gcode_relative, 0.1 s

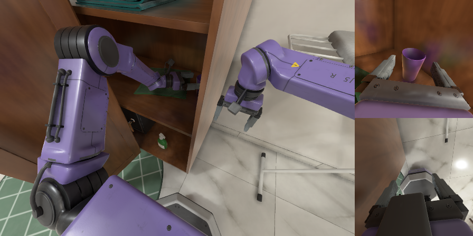R 457 0 672, 0 0 -100, 0 -100 0, 94. L 665 225 649, 67 -73 -14, -73 -68 0, 94. Camera 119 36 1018, 57 30 -76, 47 -88 0

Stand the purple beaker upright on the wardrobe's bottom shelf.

T2 G91 G1 X6.6 Y-6.8 Z-3.7
